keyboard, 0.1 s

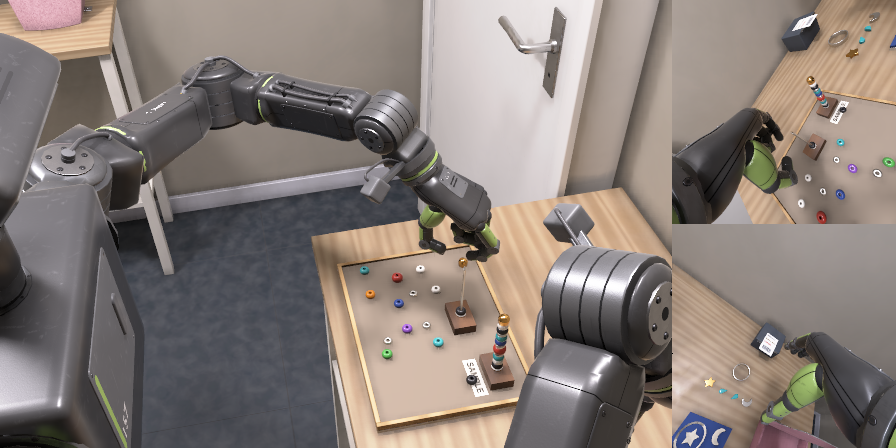R 250 549 337, 0 100 0, 99 0 17, 96, tips 15 -12 123, 21 106 124, 4 106 125, -13 107 122, -28 104 102. L 126 738 730, 0 100 0, -93 0 36, 15, tips 17 -25 106, 17 -68 108, 7 -43 71, -10 -41 61, -22 -40 55. Base. Camera 853, -4 67 74, 100 5 0

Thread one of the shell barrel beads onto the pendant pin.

L> a7 f14 w14 x1
